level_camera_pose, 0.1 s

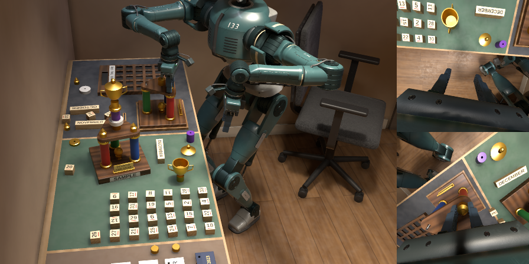R -70 1023 1644, 2 100 0, -20 0 -98, 24. L 135 996 1376, -14 99 0, 2 1 100, 54. Base. Camera 1202, 2 60 80, 100 -4 0
R483756661502600500480500402024 L534749594486599500502501600054 B500500500

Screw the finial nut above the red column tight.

R483756661501600500437501423020
